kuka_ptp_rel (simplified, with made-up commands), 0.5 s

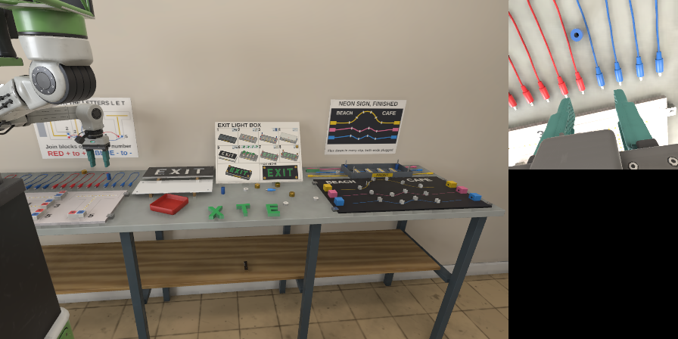R joints -72 72 97 98 -71 -86 -24, 752 143 107, 0 0 -100, -7 -100 0, 50. Torso joints 548. Base. Camera -460 -404 537, 93 -11 -36, -11 -99 2

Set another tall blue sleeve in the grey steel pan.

PTP_REL {A1 9.18, A2 0.50, A3 -3.08, A4 -14.73, A5 -1.84, A6 1.67, A7 5.89}
